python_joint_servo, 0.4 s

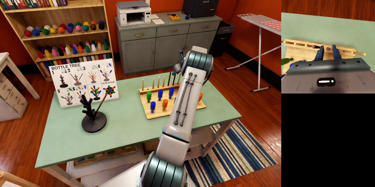R joints 52 58 5 63 26 42 -66, 588 -509 161, 50 -1 -87, -3 -100 0, 28. Torso joints 554. Base. Head -28 46. Camera -22 111 789, 62 -33 -71, -47 -88 -1
arm.servo_j([0.912, 1.015, 0.089, 1.092, 0.457, 0.741, -1.143])
arm.gripper.move(0.028)
torso.move(0.554)
base.move(0.000, 0.000, 0.000)
head.move(-0.493, 0.802)

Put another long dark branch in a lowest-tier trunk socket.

arm.servo_j([0.907, 1.051, 0.091, 1.070, 0.459, 0.725, -1.148])
arm.gripper.move(0.007)
